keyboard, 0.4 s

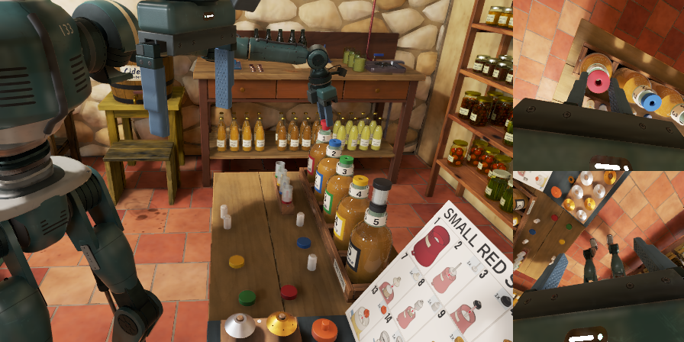R -70 147 447, 0 100 0, -51 0 -86, 110. L 237 413 1192, 25 96 9, 29 1 -96, 35. Base. Camera 655, 1 45 89, 100 -3 0

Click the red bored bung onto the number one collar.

L> f19 w1 x9
